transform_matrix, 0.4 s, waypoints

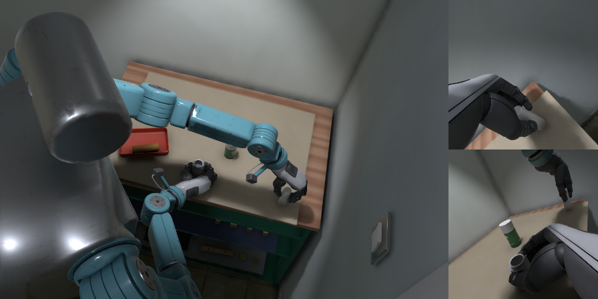R 445 130 29, 47 78 -41, 86 -51 0, 27, tips 14 26 124, 20 67 125, 3 69 125. L 610 -77 61, 0 0 -100, -71 71 0, 18, tips 16 -30 125, 24 -62 125, 6 -63 126. Base. Camera 56 -473 1201, 34 44 -83, 87 -49 10
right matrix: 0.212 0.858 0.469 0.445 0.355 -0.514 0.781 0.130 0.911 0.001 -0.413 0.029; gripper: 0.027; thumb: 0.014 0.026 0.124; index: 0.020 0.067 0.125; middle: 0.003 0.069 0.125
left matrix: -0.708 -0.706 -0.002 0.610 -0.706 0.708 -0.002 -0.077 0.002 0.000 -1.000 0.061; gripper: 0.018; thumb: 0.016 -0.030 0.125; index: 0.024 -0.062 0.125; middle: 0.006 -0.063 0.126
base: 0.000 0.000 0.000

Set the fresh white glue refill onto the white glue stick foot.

right matrix: 0.214 0.857 0.468 0.445 0.354 -0.515 0.781 0.130 0.911 -0.001 -0.413 0.028; gripper: 0.012; thumb: 0.016 0.058 0.112; index: 0.020 0.045 0.117; middle: 0.004 0.058 0.121
left matrix: -0.739 -0.674 -0.002 0.609 -0.674 0.739 -0.002 -0.073 0.003 0.000 -1.000 0.098; gripper: 0.008; thumb: 0.016 -0.039 0.123; index: 0.023 -0.057 0.125; middle: 0.006 -0.058 0.124
